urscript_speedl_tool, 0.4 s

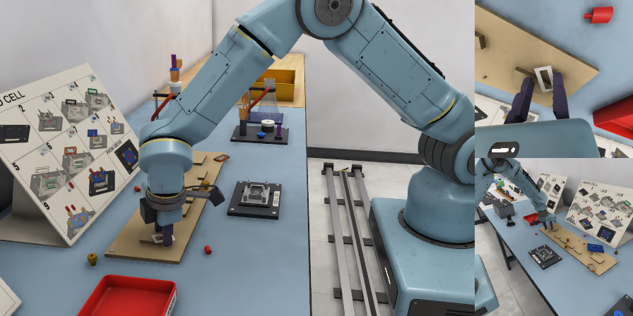R -128 436 624, -8 99 15, 49 17 -86, 31. Base. Camera 459, 0 40 92, 100 -1 0

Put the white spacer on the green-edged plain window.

speedl(in_tool([0.001, 0.000, -0.001, 0.00, 0.00, 0.00]), a=5)
rq_move(184)
set_base([0.000, 0.000, 0.000])
